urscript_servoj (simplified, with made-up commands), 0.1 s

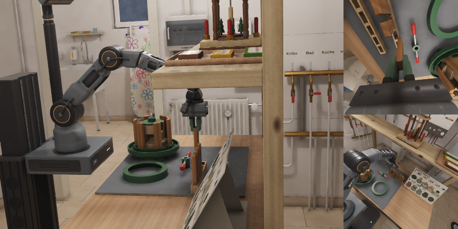R joints 1 39 75 0 66 93, 608 -13 199, 0 -1 -100, -100 8 0, 13. Torso joints 585. Base. Camera 875 -1728 657, -20 95 -22, 98 19 -6
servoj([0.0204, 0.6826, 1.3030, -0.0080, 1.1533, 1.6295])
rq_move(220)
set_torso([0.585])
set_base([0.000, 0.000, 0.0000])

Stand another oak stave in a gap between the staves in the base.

servoj([-0.0523, 0.5606, 1.4861, -0.0070, 1.0939, 1.8119])
rq_move(236)
set_base([0.000, 0.000, 0.0005])
